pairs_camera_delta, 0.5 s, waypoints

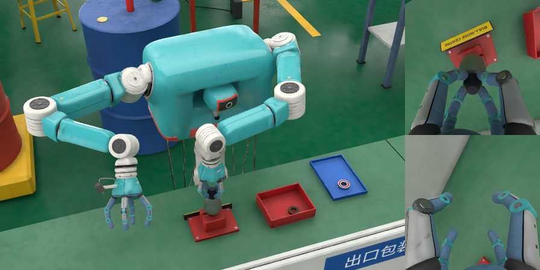R -203 244 1393, 7 100 -3, 4 3 100, 84, tips 0 -49 123, 49 0 123, 0 48 123, -48 0 123. L 29 175 1568, 3 77 64, 77 -43 47, 25, tips 0 19 123, 19 0 123, 0 -20 124, -20 0 123. Base. Camera 1304, -4 -77 -64

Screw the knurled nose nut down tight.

R: position x=+0 y=+0 z=+0 grip=+1 thumb thumb_x=+0 thumb_y=-1 thumb_z=+0 index index_x=+0 index_y=+0 index_z=+0 middle middle_x=+0 middle_y=+0 middle_z=+1 ring ring_x=+0 ring_y=+0 ring_z=+0 | L: position x=+0 y=-1 z=-1 rotation rx=-1.5 ry=-32.1 rz=-26.7 grip=+17 thumb thumb_x=+0 thumb_y=+8 thumb_z=+0 index index_x=+8 index_y=+0 index_z=-1 middle middle_x=+0 middle_y=-8 middle_z=-1 ring ring_x=-7 ring_y=+0 ring_z=-1 | base forward=+0 left=+0 turn_left=+0.0
